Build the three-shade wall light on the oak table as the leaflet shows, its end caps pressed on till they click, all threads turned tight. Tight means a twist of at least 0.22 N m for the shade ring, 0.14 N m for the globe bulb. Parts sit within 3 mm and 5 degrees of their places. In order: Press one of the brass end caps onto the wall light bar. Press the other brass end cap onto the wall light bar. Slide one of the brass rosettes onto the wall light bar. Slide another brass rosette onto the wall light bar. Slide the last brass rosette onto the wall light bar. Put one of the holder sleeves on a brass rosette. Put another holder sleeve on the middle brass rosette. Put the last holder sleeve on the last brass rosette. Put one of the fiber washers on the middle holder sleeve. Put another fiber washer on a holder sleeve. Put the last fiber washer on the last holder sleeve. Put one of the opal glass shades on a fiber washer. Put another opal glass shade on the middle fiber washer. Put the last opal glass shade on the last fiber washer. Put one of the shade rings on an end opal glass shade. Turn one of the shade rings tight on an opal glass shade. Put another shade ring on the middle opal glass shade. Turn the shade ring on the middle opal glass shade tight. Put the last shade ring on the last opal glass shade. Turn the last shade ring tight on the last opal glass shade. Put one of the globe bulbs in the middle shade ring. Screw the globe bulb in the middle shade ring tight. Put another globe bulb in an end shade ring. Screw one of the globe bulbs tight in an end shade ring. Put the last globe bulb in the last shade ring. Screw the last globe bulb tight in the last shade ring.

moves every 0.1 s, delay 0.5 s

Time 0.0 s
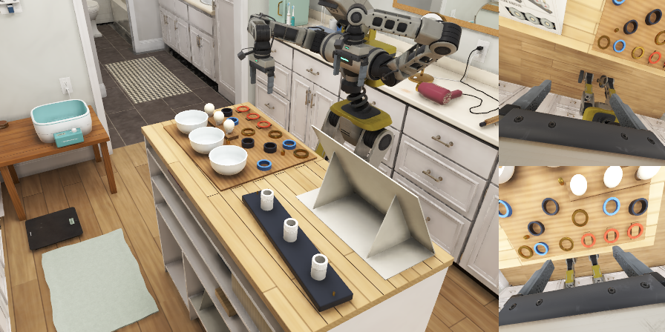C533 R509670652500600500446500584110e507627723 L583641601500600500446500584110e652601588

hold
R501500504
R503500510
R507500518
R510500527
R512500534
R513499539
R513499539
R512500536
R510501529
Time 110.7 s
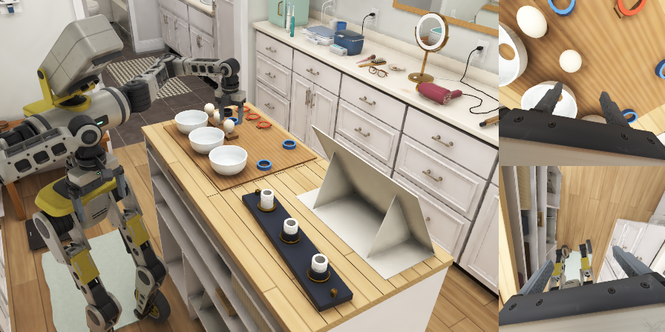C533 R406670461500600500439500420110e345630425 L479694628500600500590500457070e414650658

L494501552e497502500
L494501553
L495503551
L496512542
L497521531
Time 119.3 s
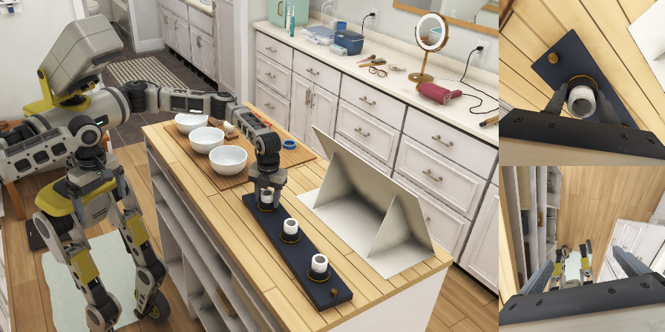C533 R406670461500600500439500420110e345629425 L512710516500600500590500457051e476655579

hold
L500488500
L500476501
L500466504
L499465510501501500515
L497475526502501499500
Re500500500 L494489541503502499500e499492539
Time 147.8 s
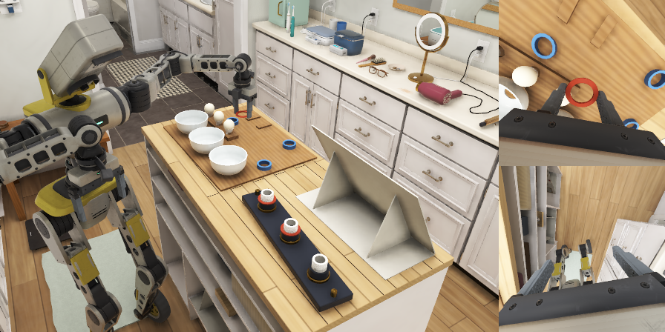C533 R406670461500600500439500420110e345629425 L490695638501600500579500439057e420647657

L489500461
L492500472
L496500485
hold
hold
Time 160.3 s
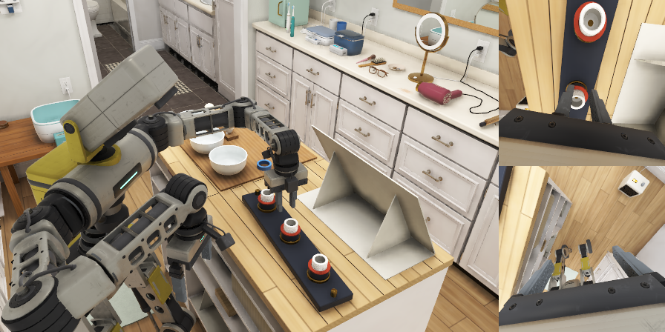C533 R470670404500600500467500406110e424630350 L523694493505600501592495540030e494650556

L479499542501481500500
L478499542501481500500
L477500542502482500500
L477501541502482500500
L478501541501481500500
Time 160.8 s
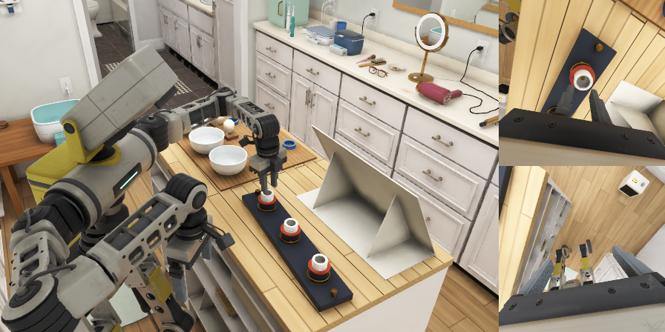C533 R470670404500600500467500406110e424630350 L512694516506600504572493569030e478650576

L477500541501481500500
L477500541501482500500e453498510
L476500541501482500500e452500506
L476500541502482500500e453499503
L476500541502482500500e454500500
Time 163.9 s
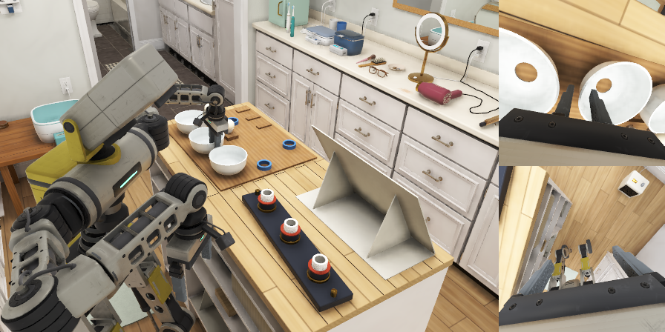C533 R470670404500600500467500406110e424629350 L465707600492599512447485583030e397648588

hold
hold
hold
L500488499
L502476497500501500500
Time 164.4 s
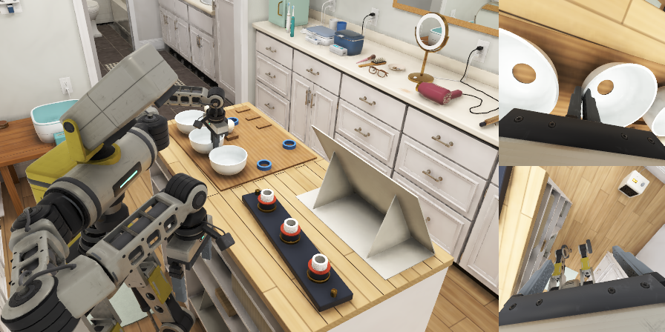C533 R470670404500600500467500406110e424629350 L465708600492599512447485583005e397648588

Re499500500 L506466490501502500500e505495502
L510461481501504500500e511494504
L516465470500506501500e516482506
L521474462500508501500e525474507
L524486456500509500500e530481508
L525494454500509500500
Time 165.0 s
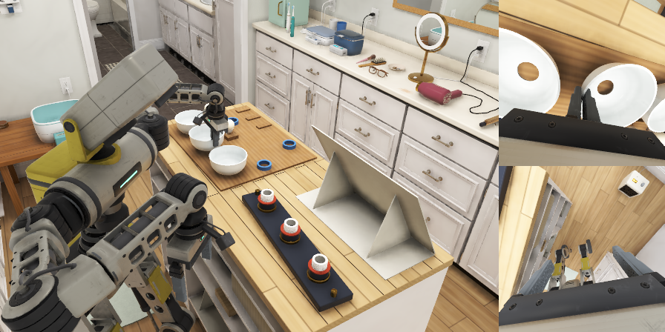C533 R470670404500600500467500406110e424629350 L465704599493599512447486584005e397647588

L525497453500509500500
L526498453500510500500
L526498453500510500500
L525497453500510500500
L524497452500509500500
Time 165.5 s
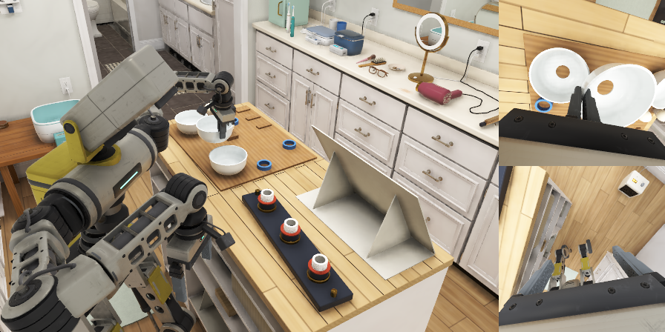C533 R470670404500600500467500406110e424629350 L474688582494599513457486589005e407639591

L524498452500509500500
L524498453500510500500
L524497453500510500500
L524497452501509500500
L523498451501509499500e555512466
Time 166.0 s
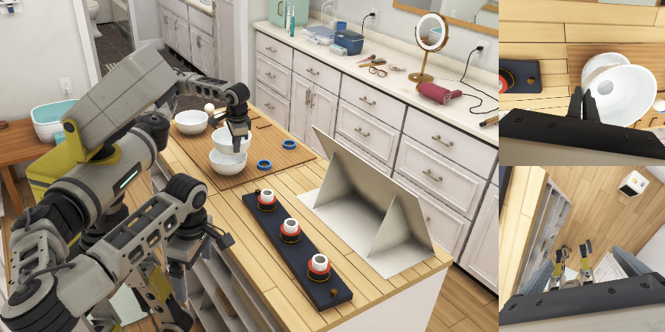C533 R470670404500600500467500406110e424629350 L488687556497599514474486596005e434641594

L523498451500510499500e547502464
Re500500500 L522497451500510500500e540493463
Re500499500 L521499451500510500500e536486462
L521500451500509499500e530480461
L521499451500509499500e526476460
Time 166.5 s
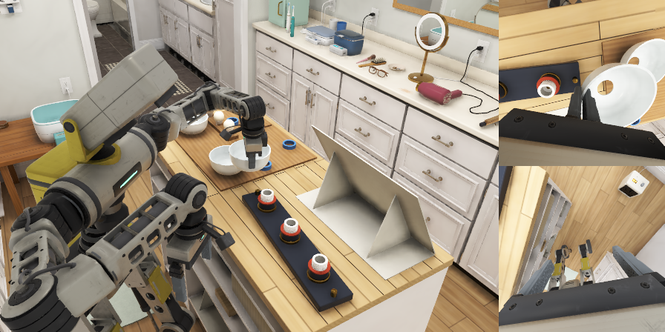C533 R470670404500600500467500406110e424629350 L501686530498599514491486599005e468651583

L520499450500510500500e523476457
L519499450500510500500e519478456
L519499450500509499500
L519499450500509499500
L518500449500510500500
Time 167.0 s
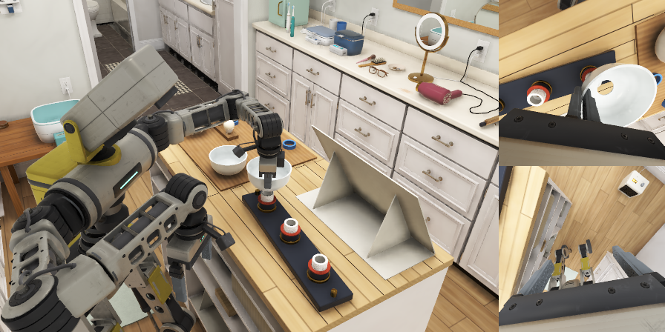C533 R470670404500600500467500406110e424629350 L513685503501599514509486599005e489647562

L517500449500510500500
L516500449500509499500
L515500449500509499500
L515500449499510500500
L513501452499509500500
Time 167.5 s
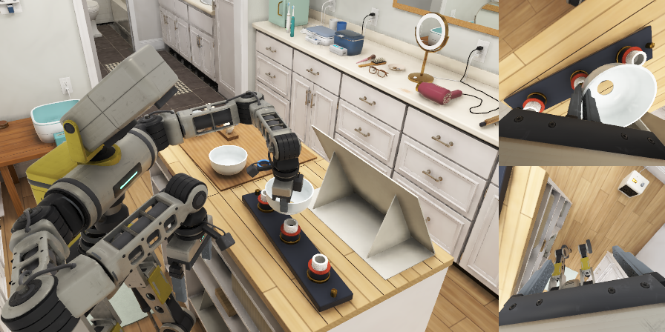C533 R470670404500600500467500406110e424629350 L523685476504599514526485595005e500638537

L511501457500508499500
L509503467500506499500
L506504478500504499500
L504503490
hold
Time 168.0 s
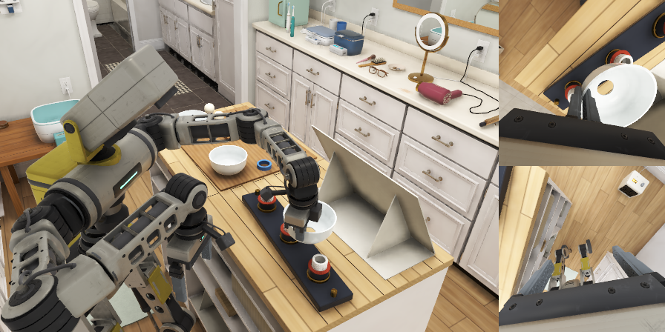C533 R470670404500600500467500406110e424629350 L532685448506599513543486589005e501638507

hold
hold
hold
hold
hold
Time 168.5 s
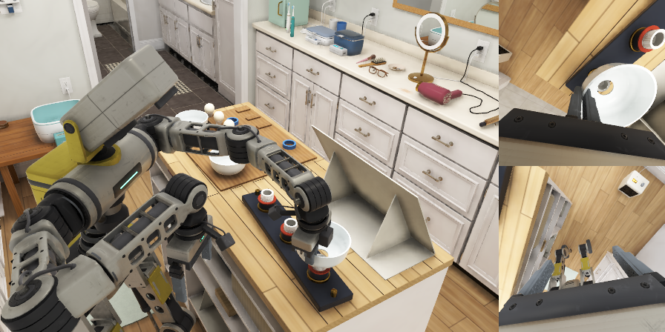C533 R470670404500600500467500406110e424629350 L535687432508599512551486585005e494639487

L500503500
L499507500
L499509500
L500511501
L500514500
L500515500
L500510500
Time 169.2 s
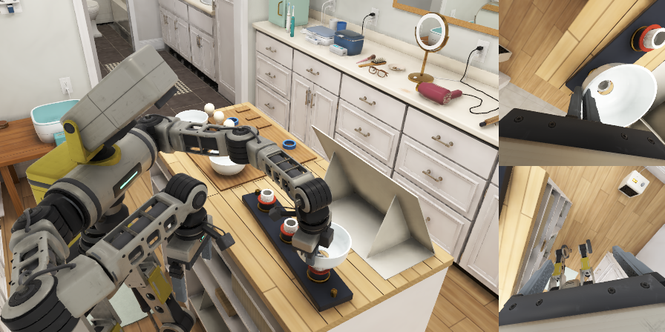C533 R470670404500600500467500406110e424629350 L535688432508599512551486585005e495639488

hold
hold
L500500500500500500515
hold
hold
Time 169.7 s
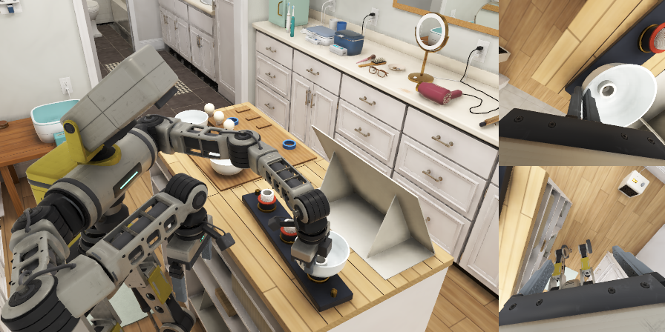C533 R470670404500600500467500406110e424629350 L535695432508599512551486585005e495643488

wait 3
L499488500
L499477502
L497473511500499500500
L495477522500496500510
L491485537500493500500
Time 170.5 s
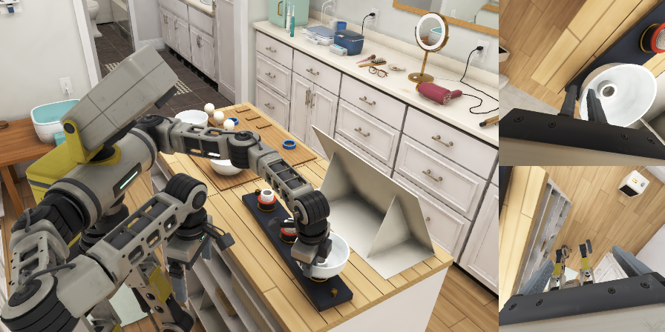C533 R470670404500600500467500406110e424629350 L535695432508599512551486585020e496643488

L486494548500492500500
L484499553500491501500
L484501553501490501500
L483503553501490501500
L482505553500490501500
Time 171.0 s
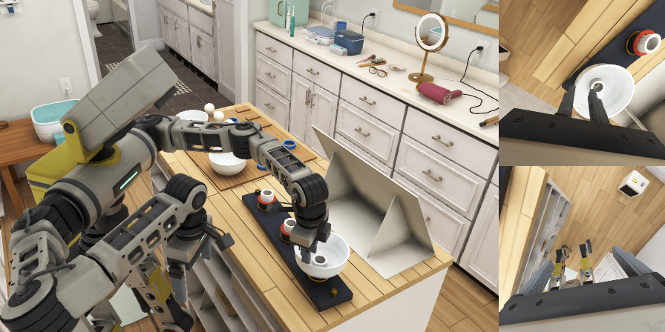C533 R470670404500600500467500406110e424629350 L534685437508599512549486586030e497638494

L482506553500490501500
L481507552501490501500
L480508551501490501500e483504551
L480508551500491501500e479503549
L480507552500491501500
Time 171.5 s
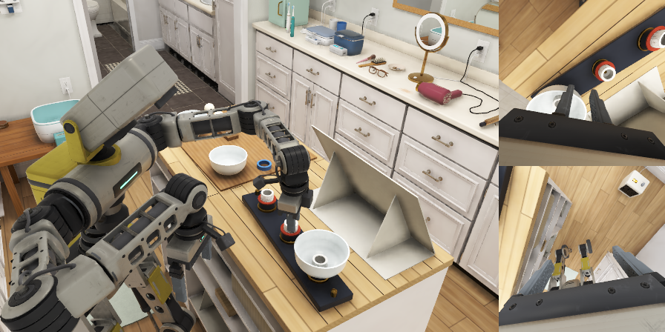C533 R470670404500600500467500406110e424629350 L526684464506599513534485593030e502637526

L480507552501490500500
L479508551501490500500
L478508550500490501500
L478507550500491501500
L477507550501491501500
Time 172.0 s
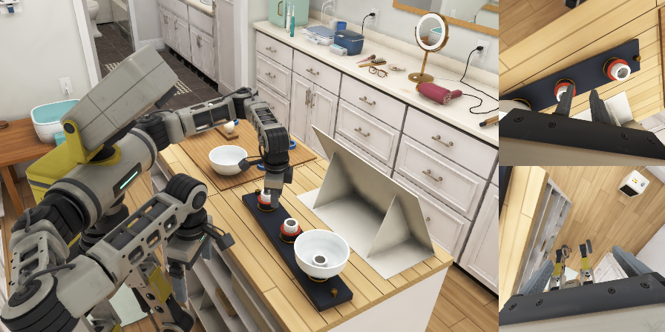C533 R470670404500600500467500406110e424629350 L516688492503599514517486598030e494640554

L476507550501490501500
L476507549500490500500
L476506549500491500500
L475506548501491500500
L476506545501491501500e446511511
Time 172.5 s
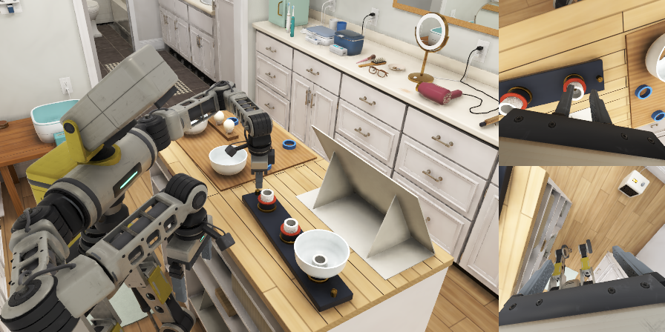C533 R470670404500600500467500406110e424629350 L504691520501599514499486599030e475645578

L478506541500492501500e450508506
L483505531500494500500e460499503
L489503521501496500500e474493501
L495501510e489494500
Le497498500
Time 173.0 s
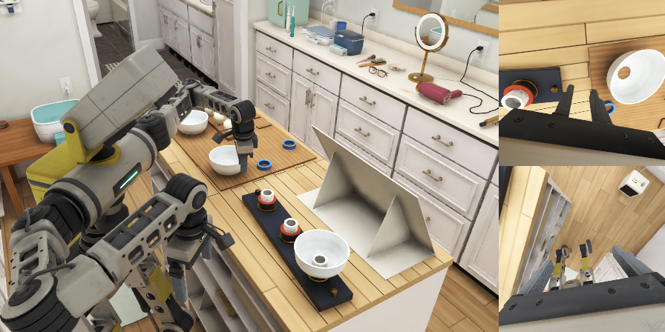C533 R470670404500600500467500406110e424629350 L491695547498599514481486597030e444650593

hold
hold
hold
L500511499
L500523499
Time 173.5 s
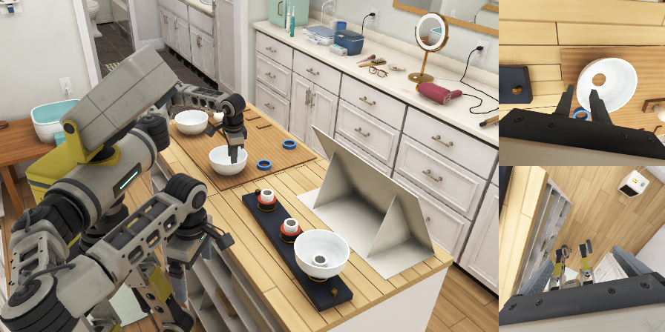C533 R470670404500600500467500406110e424629350 L483697562496599514472486595030e426650594

L500526499
L500523500
L500514500
hold
hold
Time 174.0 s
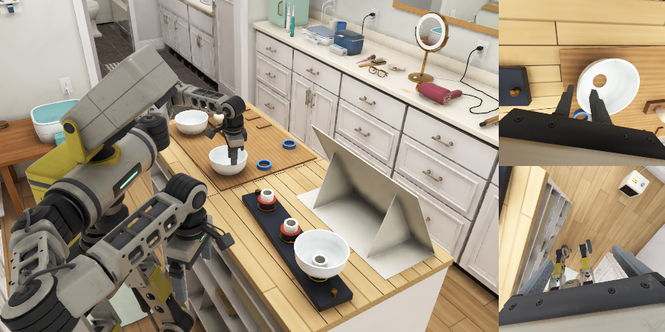C533 R470670404500600500467500406110e424629350 L483701562496599514472485595030e426650594

L500500500500500500470
L500500500
hold
hold
hold
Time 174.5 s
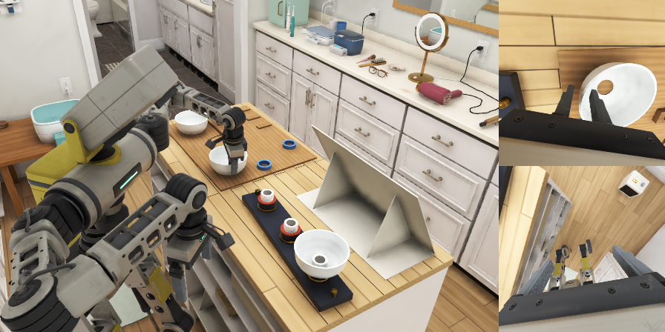C533 R470670404500600500467500406110e424629350 L483709562496599514472485595030e426649594

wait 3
L501500500
hold
hold
L502489498
L505478493
L512474481500502500500
L520475468500504500500
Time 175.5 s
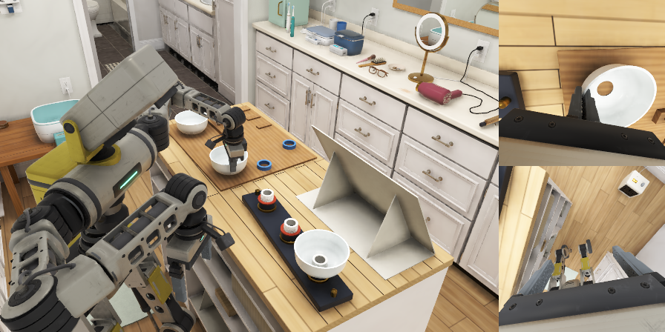C533 R470670404500600500467500406110e424629350 L483709562496599514472485595004e426649594

L524479460501505500500
L525482456501505500500
L524483454500505500500
L523483454500505500500
L522483454500505500500
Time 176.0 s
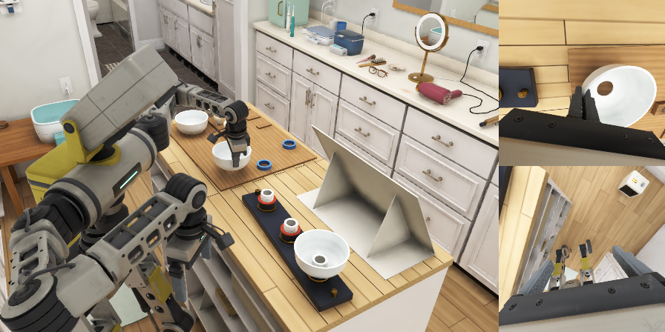C533 R470670404500600500467500406110e424629350 L487700556497599513474486595004e431649594

L521484453500505500500e549491468
L520487452500505499500e545490465
L520490452500505499500e541491462
L520495451500505500500e538494459
L520498450500505500500e533489457
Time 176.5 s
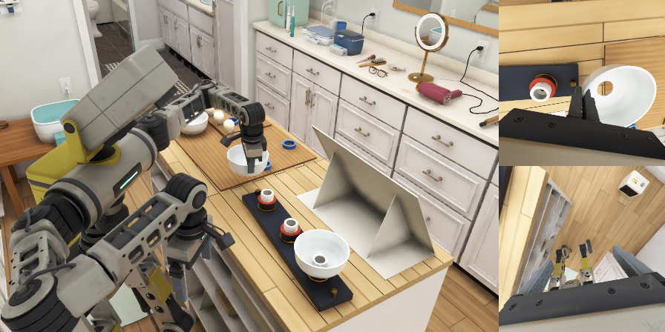C533 R470670404500600500467500406110e424629350 L500690531497599514483485597004e462648586

L520500450501505500500e529486454
L520499450500505499500e525490453
L520499450500505499500e521492452
L520500451500505499500e516487452
L519500454500505499500e512488453
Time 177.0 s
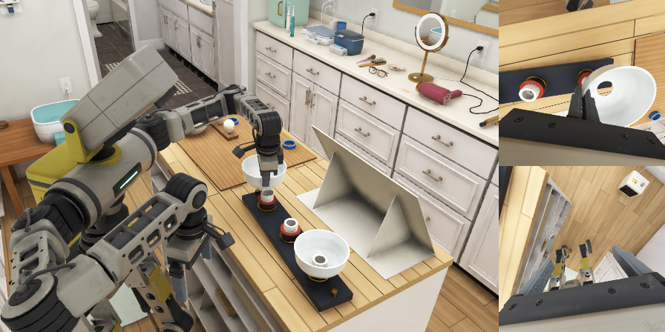C533 R470670404500600500467500406110e424629350 L511685505499599514492486599004e486644567

L518501458500505499500e508494458
L514503469500504500500
L510504480
L505503491
hold
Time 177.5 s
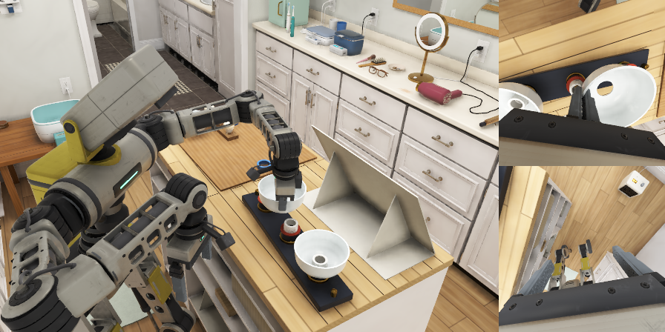C533 R470670404500600500467500406110e424629350 L522685478500599514501486599004e499638541

hold
hold
hold
hold
hold
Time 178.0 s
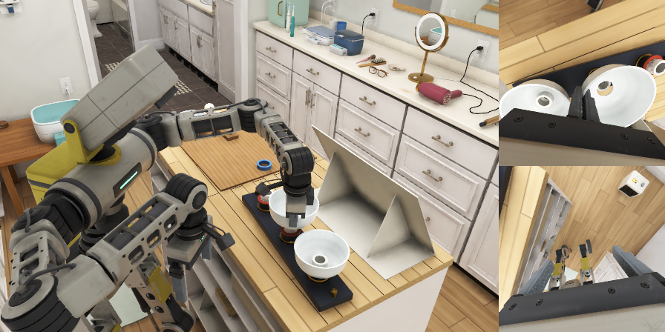C533 R470670404500600500467500406110e424629350 L527687465501599514505486599004e502637525

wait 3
L498503500
L497507501
L498510501
L499511500501500500500
L499514500
L500515500
L500510500
hold
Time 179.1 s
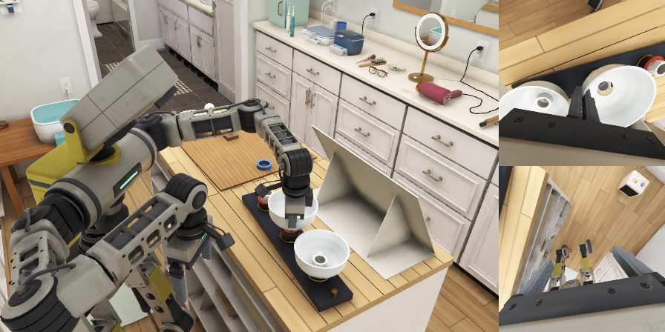C533 R470670404500600500467500406110e424629350 L526688465501599514505486599004e502638526

hold
L500500500500500500517
hold
hold
hold
